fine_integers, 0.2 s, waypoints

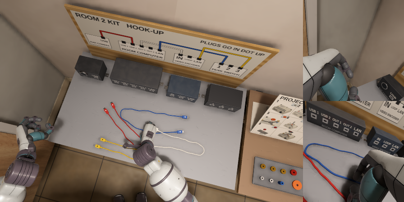R 541 -206 2, 7 12 -99, 86 -51 0, 4, tips 24 41 133, 27 76 135, 9 54 91. L 601 237 279, 60 -40 -69, -55 -84 0, 14, tips 24 -34 134, 26 -82 136, 9 -55 93. Base. Camera 395 -221 1160, 28 -3 -96, -10 -100 0
54130,-20641,187,-26614,-15237,-1861,415,2443,4050,13261,2673,7637,13494,888,5373,9148,60090,23681,27936,25842,-7724,10997,1406,2418,-3372,13357,2605,-8183,13552,866,-5453,9311,0,0,0

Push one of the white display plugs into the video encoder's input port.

54125,-20639,175,-26656,-15066,-1824,614,2446,3928,13361,2669,7726,13498,887,5452,9318,60084,23710,27933,25842,-7722,10995,1343,2411,-3324,13272,2612,-8194,13547,860,-5465,9299,28,-25,8
